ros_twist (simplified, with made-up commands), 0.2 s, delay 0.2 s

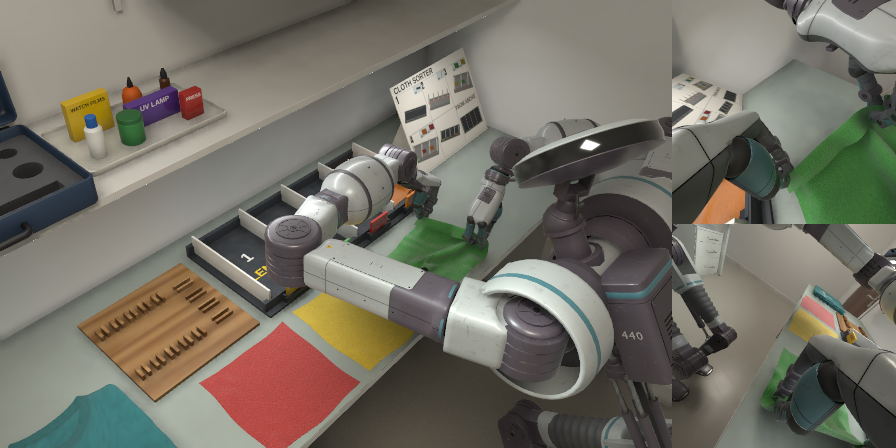R 440 -234 48, 0 0 -100, -4 100 0, 0, tips 21 40 152, 30 57 153, 6 55 152. L 626 -228 47, -1 -2 -100, -4 100 -2, 0, tips 18 -53 151, 30 -64 154, 6 -61 154. Base. Camera -143 965 1131, 53 -57 -63, -72 -69 2

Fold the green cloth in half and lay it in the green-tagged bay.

right_twist: {linear: {x: 0.002, y: -0.033, z: -0.013}, angular: {x: 0.00, y: 0.00, z: 0.00}}
right_gripper: {position: 0.000}
right_thumb: {thumb_x: 0.000, thumb_y: 0.000, thumb_z: 0.000}
right_index: {index_x: 0.000, index_y: 0.000, index_z: 0.000}
right_middle: {middle_x: 0.000, middle_y: 0.000, middle_z: 0.000}
left_twist: {linear: {x: 0.002, y: -0.035, z: -0.016}, angular: {x: 0.00, y: 0.00, z: 0.00}}
left_gripper: {position: 0.000}
left_thumb: {thumb_x: 0.000, thumb_y: 0.000, thumb_z: 0.000}
left_index: {index_x: 0.000, index_y: 0.000, index_z: 0.000}
left_middle: {middle_x: 0.000, middle_y: 0.000, middle_z: 0.000}
cmd_vel: {linear: {x: 0.000, y: 0.000}, angular: {z: 0.00}}
